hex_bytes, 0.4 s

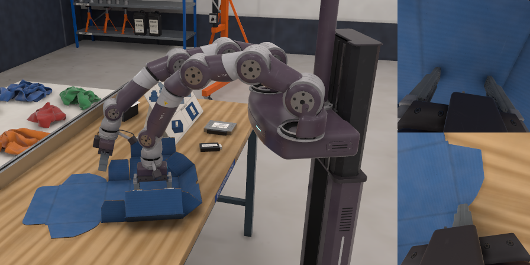R -347 763 1409, -24 97 -3, -11 0 99, 0. L -155 806 1278, 0 100 0, 100 0 9, 93. Base. Camera 821, 0 41 91, 100 1 0

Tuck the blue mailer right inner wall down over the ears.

7457FA70A800800800FFF800800800800800800014800800800
